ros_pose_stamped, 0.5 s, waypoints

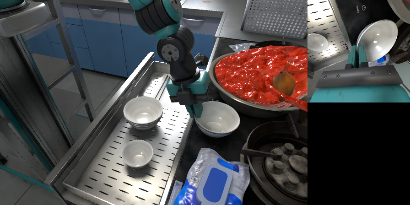R 820 -119 859, 35 0 -94, 94 0 35, 6. Camera 859 -506 1229, -29 68 -67, 93 36 -3
pose: {position: {x: 0.8197, y: -0.1190, z: 0.8586}, orientation: {x: 0.696, y: 0.696, z: 0.125, w: 0.123}}
gripper: {position: 0.0058}

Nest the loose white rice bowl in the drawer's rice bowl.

pose: {position: {x: 0.7541, y: -0.1243, z: 0.8911}, orientation: {x: 0.736, y: 0.654, z: 0.118, w: 0.131}}
gripper: {position: 0.0000}
